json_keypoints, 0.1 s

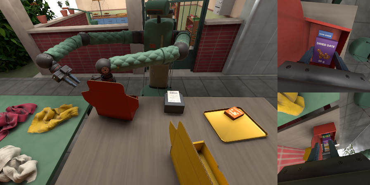R 939 -402 194, -2 71 -70, -100 -2 0, 30. L 926 -179 115, 0 0 -100, -100 -1 0, 63. Base. Camera 1466 176 635, -74 -23 -63, -25 97 -6
{"right": {"points": [941.0, -487.6, 278.8, 964.0, -401.9, 194.2, 913.7, -403.0, 194.4]}, "left": {"points": [926.3, -178.4, 235.3, 885.2, -179.2, 115.2, 967.7, -178.6, 115.3]}, "base": [0.0, 0.0, 0.000]}

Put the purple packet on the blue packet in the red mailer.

{"right": {"points": [941.0, -487.4, 278.6, 964.0, -401.7, 194.0, 913.8, -402.8, 194.1]}, "left": {"points": [927.0, -191.0, 220.4, 888.3, -192.1, 100.2, 967.0, -191.5, 100.6]}}
